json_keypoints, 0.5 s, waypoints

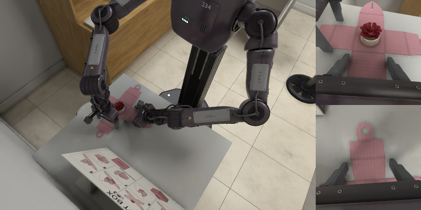R 570 -105 20, 0 0 -100, 18 -98 0, 93. L 465 -49 15, 15 -76 -64, -98 -19 0, 83. Base. Camera 801 341 938, -43 -31 -85, -65 76 6
{"right": {"points": [569.8, -104.5, 140.0, 559.6, -49.1, 20.0, 579.5, -160.3, 20.1]}, "left": {"points": [447.7, 41.6, 91.9, 414.7, -58.9, 15.3, 515.8, -39.4, 15.4]}, "base": [0.0, 0.0, 0.000]}

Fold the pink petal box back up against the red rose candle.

{"right": {"points": [570.0, -104.7, 128.3, 559.9, -49.1, 8.3, 579.6, -160.3, 8.3]}, "left": {"points": [446.6, 41.2, 89.7, 414.6, -58.4, 12.5, 513.2, -39.5, 12.5]}, "base": [0.0, 0.1, 0.000]}
